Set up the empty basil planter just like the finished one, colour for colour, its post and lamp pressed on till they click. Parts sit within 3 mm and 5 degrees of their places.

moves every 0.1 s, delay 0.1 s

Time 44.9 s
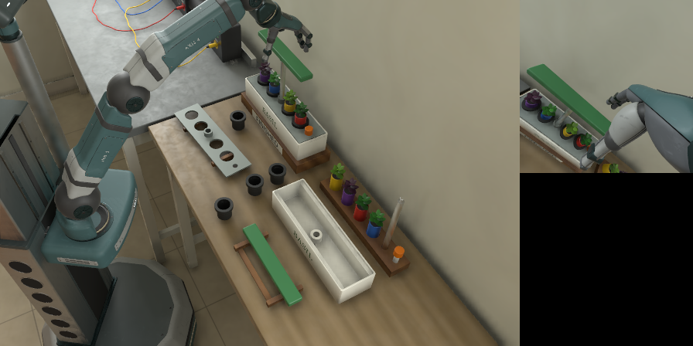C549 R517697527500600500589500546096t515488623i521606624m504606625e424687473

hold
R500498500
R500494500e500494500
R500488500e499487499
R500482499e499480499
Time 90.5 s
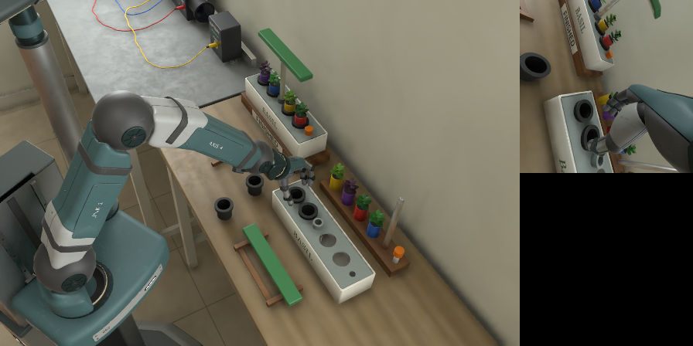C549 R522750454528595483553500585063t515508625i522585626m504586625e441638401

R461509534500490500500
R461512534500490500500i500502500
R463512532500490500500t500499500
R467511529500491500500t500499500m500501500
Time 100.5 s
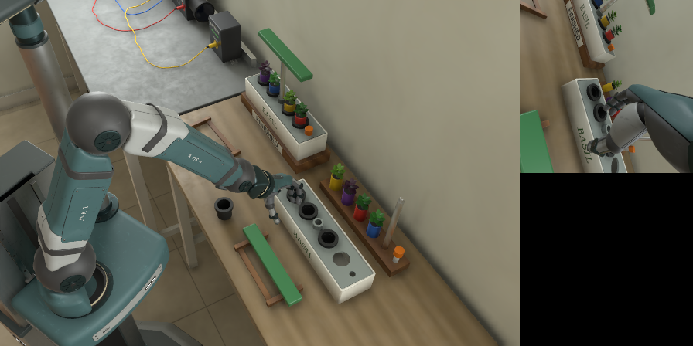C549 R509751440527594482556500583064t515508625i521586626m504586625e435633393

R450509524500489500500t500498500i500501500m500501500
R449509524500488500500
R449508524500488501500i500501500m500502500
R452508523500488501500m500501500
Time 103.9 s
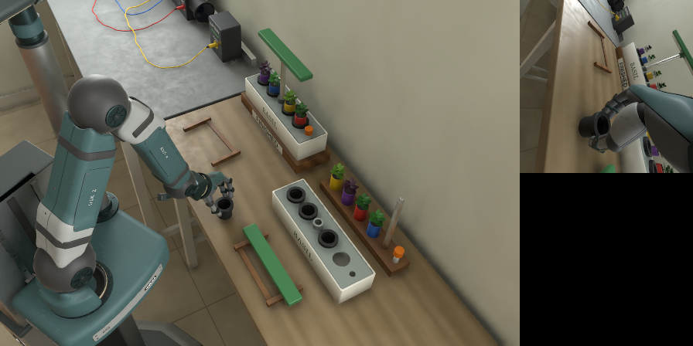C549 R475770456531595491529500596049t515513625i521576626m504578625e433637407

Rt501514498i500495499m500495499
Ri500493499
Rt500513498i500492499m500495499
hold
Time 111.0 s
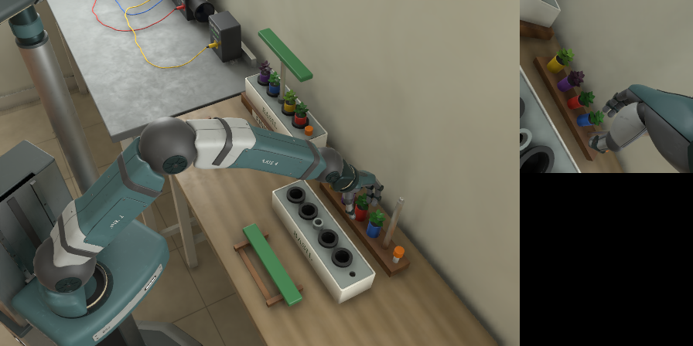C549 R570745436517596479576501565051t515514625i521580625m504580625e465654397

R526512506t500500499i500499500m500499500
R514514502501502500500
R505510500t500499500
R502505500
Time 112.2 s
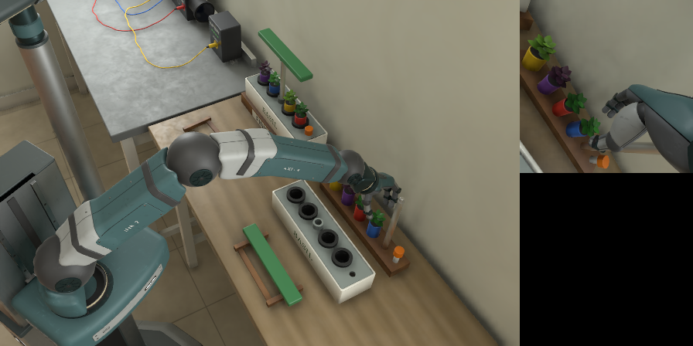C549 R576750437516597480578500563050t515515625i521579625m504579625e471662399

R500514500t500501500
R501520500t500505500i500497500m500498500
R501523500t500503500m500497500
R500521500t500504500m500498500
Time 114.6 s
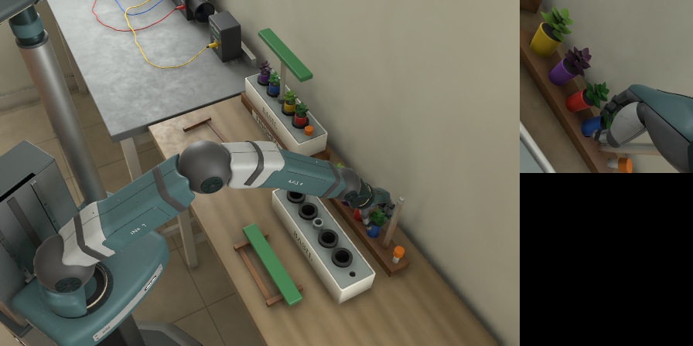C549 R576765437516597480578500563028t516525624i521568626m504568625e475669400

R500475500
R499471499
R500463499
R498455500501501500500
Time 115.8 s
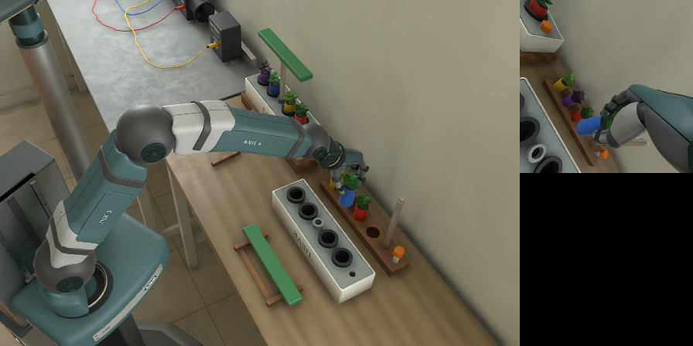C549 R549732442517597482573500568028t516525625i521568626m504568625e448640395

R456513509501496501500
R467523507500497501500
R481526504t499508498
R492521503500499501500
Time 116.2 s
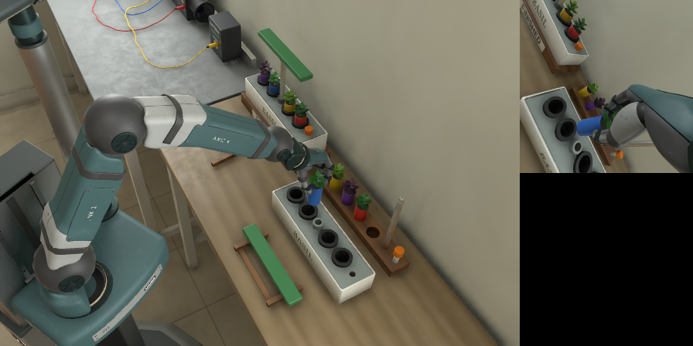C549 R532740445517597484570500572028t516525624i521568626m504568625e443637396

R498513502500500501500
R499506501
R500501500
hold
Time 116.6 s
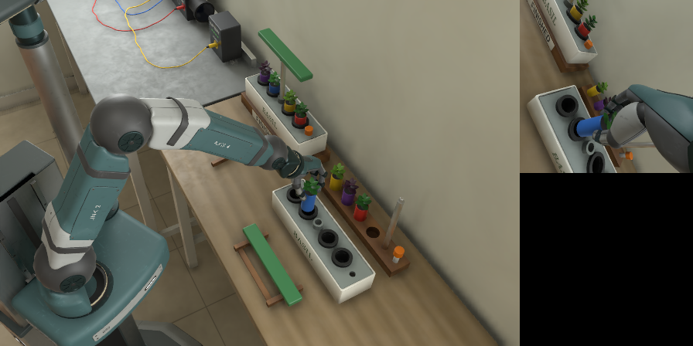C549 R531744446516597484570500572028t515525624i521568626m504568626e444638397

R500500500
hold
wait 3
R501502499501499497500
R502505499501498495500
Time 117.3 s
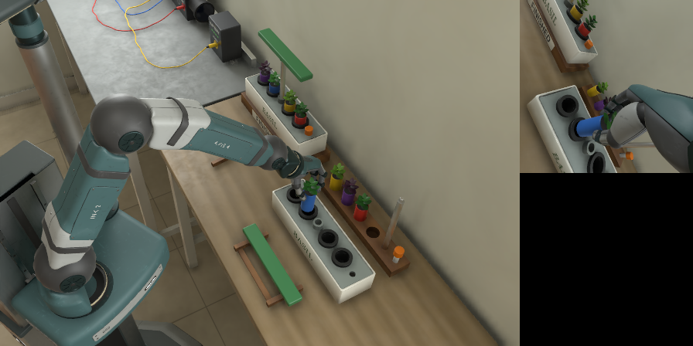C549 R532744446518597484569499572028t515525624i521568626m504568626e444638397

R500507499501498496500
R499509500500499498500
R499513500500499499500
R500517500t501508499
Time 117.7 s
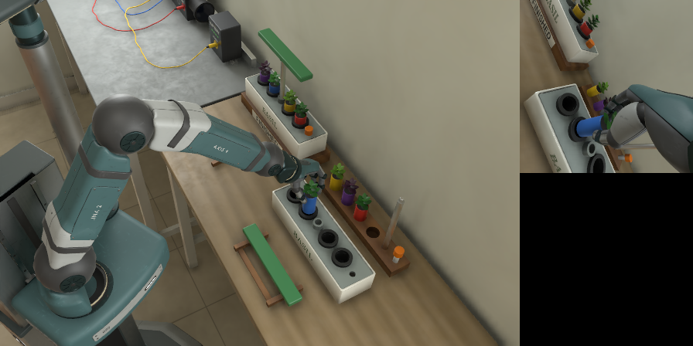C549 R532748446522596485568496574028t515525624i521568626m504568626e446639397

R500519500
R500519500
R500517500
R500513500
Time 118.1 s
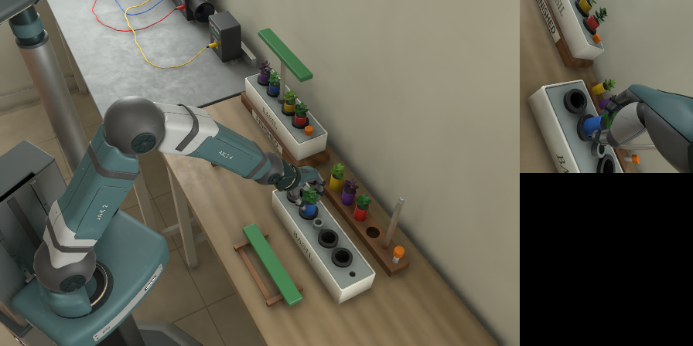C549 R532755446522596485568496574028t515525625i521568626m504568626e450642400

hold
hold
R499500499
hold
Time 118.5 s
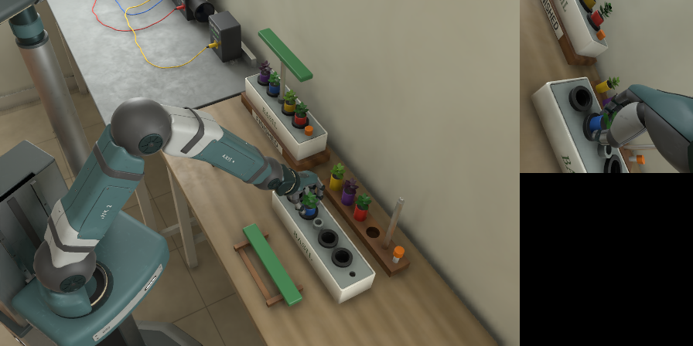C549 R532758446522596485568496574028t515525625i521568626m504568626e450643400

R500500500
Rt501506499i499496499m500498499
Rt500502500i500499500m500499500
Rt500499500i500501500m500501500
Rt500497500i500503500m500503500
Rt500495500i500505500m500505500
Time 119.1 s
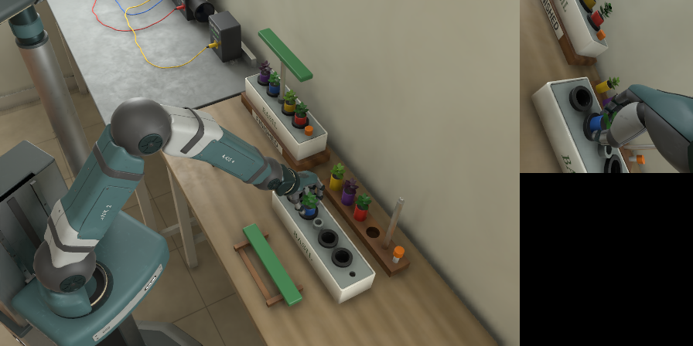C549 R532758446522596485568496574031t515523625i521570626m504570626e450643400

Rt500493500i500507500m500506500
Rt500496500i500504500m500504500
hold
hold
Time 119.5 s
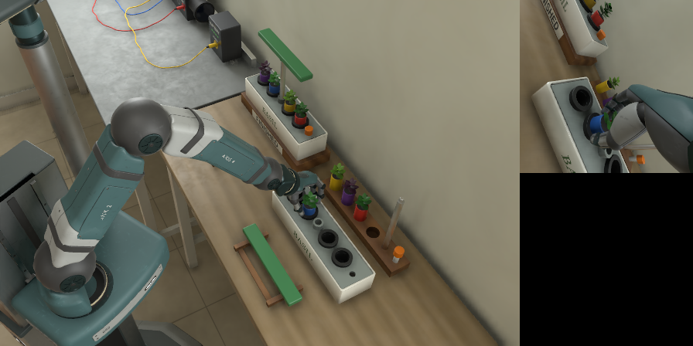C549 R532758446522596485568496574042t515518625i521575626m504575626e450643400

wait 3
R500491500
R500482500
R500477499
R500476499
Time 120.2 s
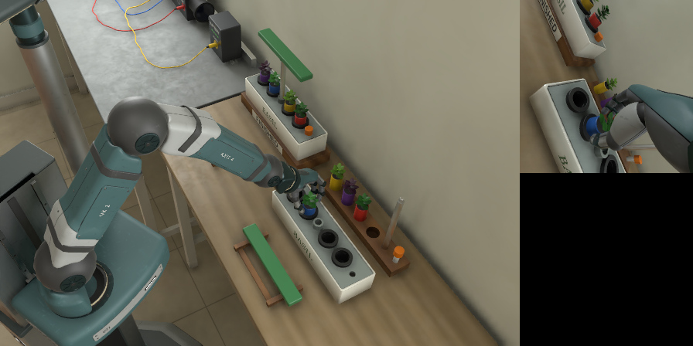C549 R532753446522596485568496574042t515518625i521575626m504575626e447641398

R500475500
R502473503499498499500i500501500m500501500
R508472513498495498500
R516474524497493497500t500498500i500502500m500502500
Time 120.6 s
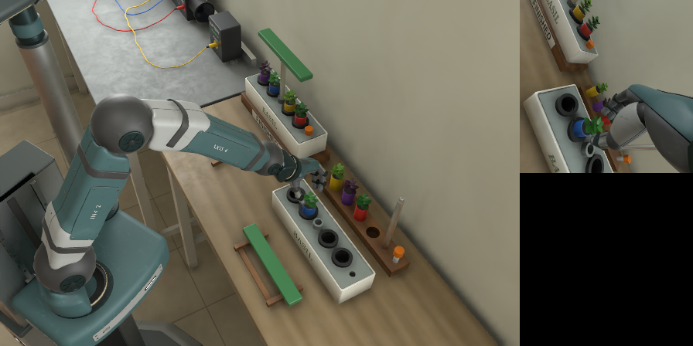C549 R533740448524596485565496576043t515518625i521576626m504576626e443638397

R523485534496491497500
R528495540496490497500i500502500m500502500
R529505543496491497500
R528511543497491496500t500498500m500502500
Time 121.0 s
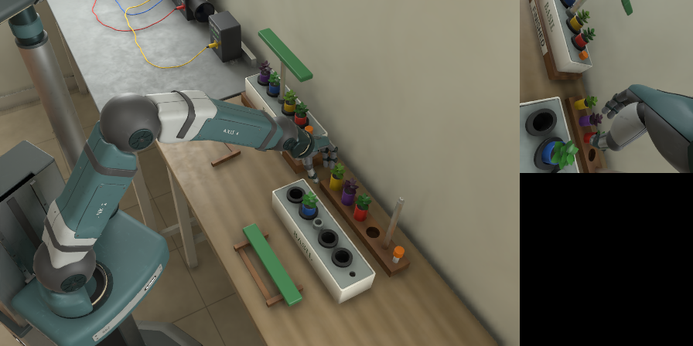C549 R545737463530594482554498584046t515517625i521578626m504578626e451645404

R525519537497492496500i500501500
R520525531497492496500i500501500
R512526520498494496500
R505522509499497497500
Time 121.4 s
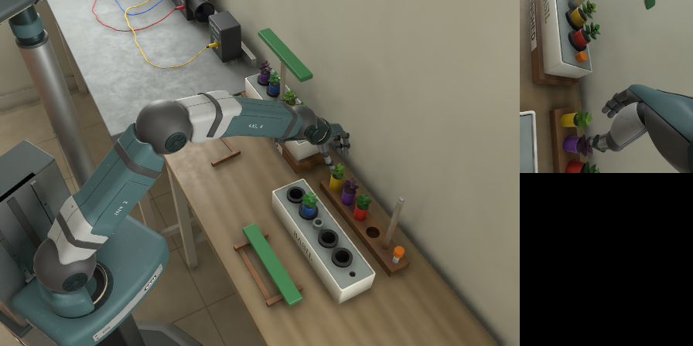C549 R554746476537591481545500589049t515515625i521579626m504579626e460657413

R500513503
R500506501500499499500
hold
R499501500
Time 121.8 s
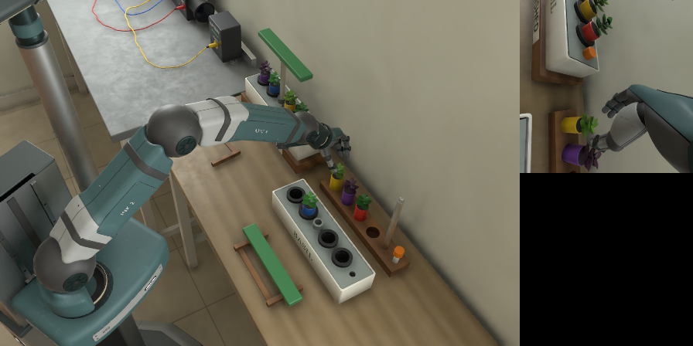C549 R554750477538591482543500590049t515515625i521579626m504579626e461659414

R499500500
hold
hold
R500507500
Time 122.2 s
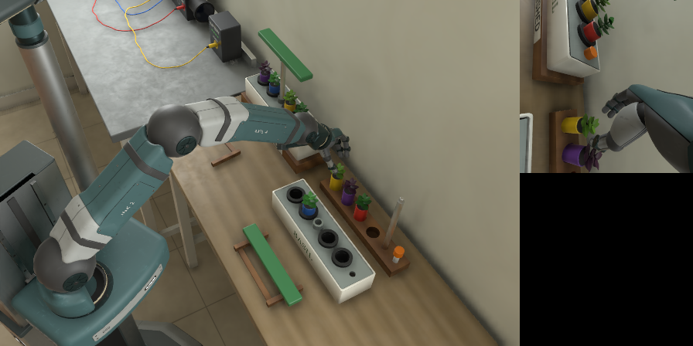C549 R554750477538591482543500590049t515515625i521579626m504579626e461659414

R500514500t501501500i500499500m500498500
R500520500
R499522500t500502500m500499500
R499521500t500506499i500496499m500498499
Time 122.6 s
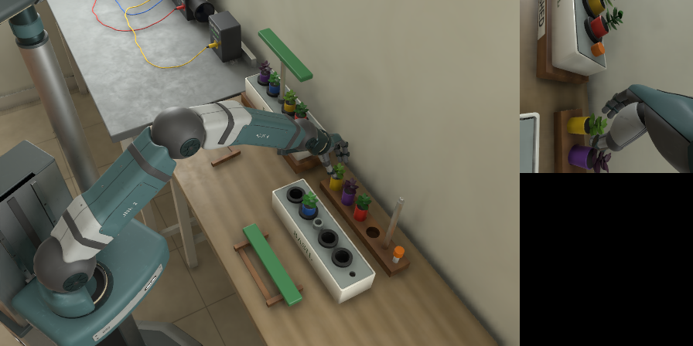C549 R554759477538591482543500590047t515516625i521578626m504578626e463663415

R500518500t500503500i500497500m500497500
R500515500t500504499i500497499m500498499
R500512500t500499500i500501500m501500500
Rt500499500i500499500m500499500
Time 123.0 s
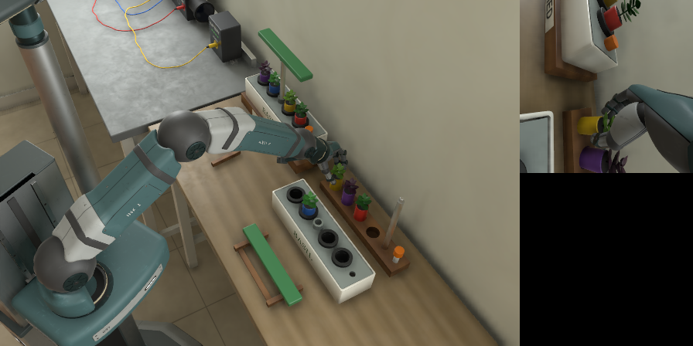C549 R554765477538591482543500590041t515520624i521575625m504576625e465666417

R500502500t500499500i500500501
hold
Rt500505500i500495500m500495500
Ri500494500
Ri500494500m500495500
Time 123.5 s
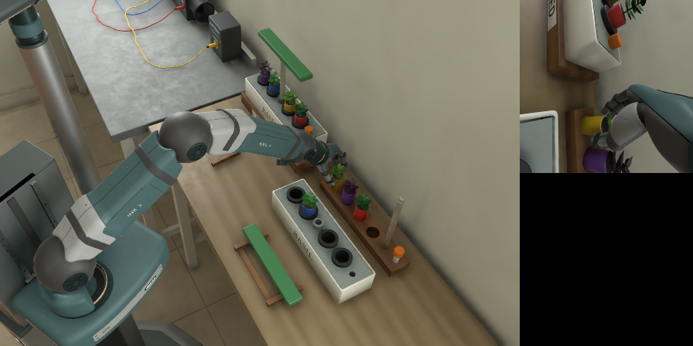C549 R554765477538591482543500590036t515521624i521572626m504572625e465666417

Rt500504500i500494500m500495500
Rt500504500i500494500m500495500
Rt500499500i500499500m500498500
Rt500504499i500497499m500500499
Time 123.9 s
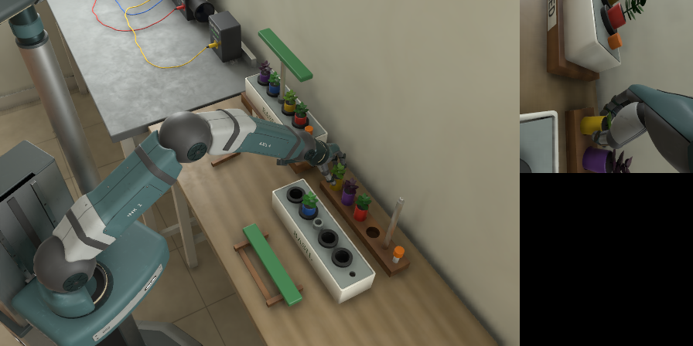C549 R554765477538591482543500590029t515523625i521567626m504568626e465666417

Rt501509498i500495498m500499499
Rt501510498
Rm500497499
Ri499494499
hold
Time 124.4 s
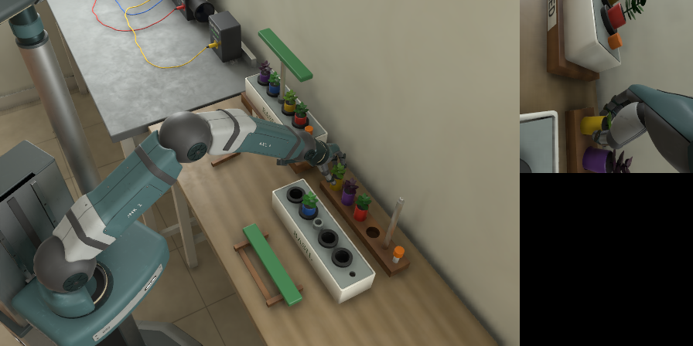C549 R554765477538591482543500590028t515524624i521567625m504568625e465666417

hold
R500491500
R500483500
R499476499
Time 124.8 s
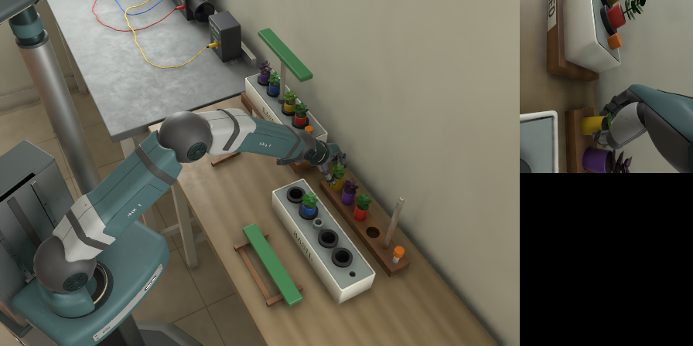C549 R554763477538591482543500590028t515524624i521566626m504568625e464665416

R499473499
R500464500
R500457499500501501500
R498454491500502501500
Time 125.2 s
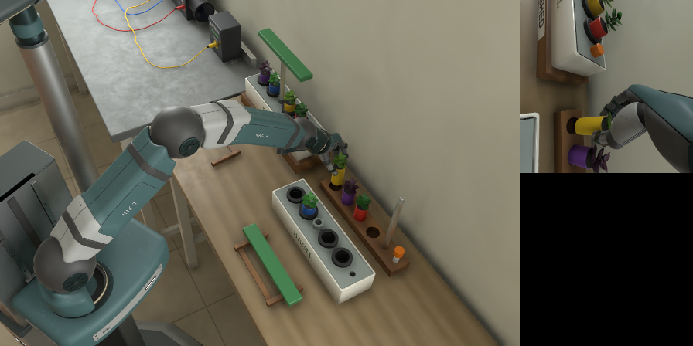C549 R554750477538591482543500590028t515524624i521566626m504568625e460658414

R497456482500503501500
R494468469501505501500
R492481457501507501500
R491491451500507501500
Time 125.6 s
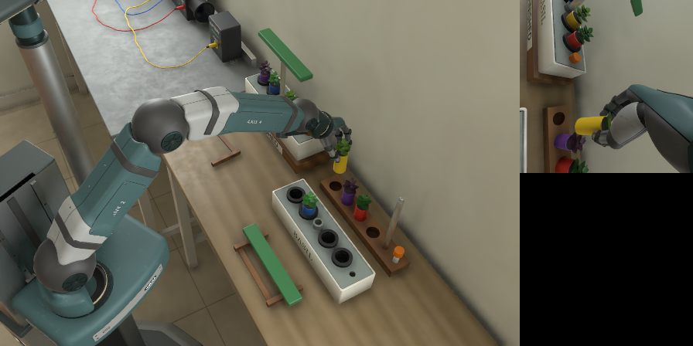C549 R551733465536591481550499587028t515524624i521566626m504568625e453647405

R491496449500507501500
R491498449500508501500
R491499448500508501500
R491500448500508501500
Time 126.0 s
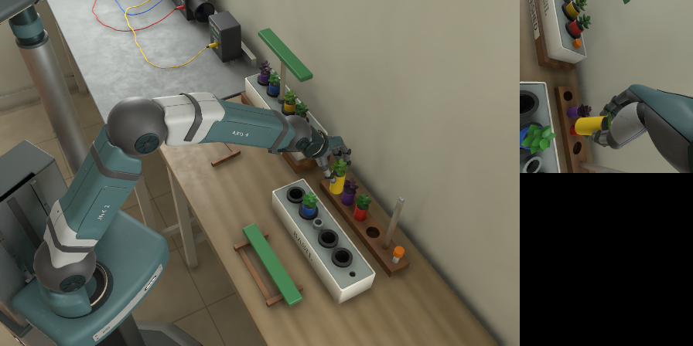C549 R547732447533592478558499582028t515524624i521566626m504568625e447639396

R491503450500508501500
R493514458500508501500
R495524468500506501500
R498525481500504501500
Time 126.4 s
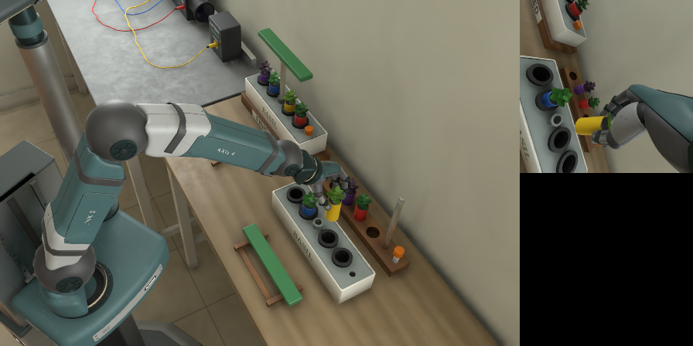C549 R543736428529592475566499575028t515524624i521566626m504568625e445637390

R500520491
R500512497
R500506499
hold
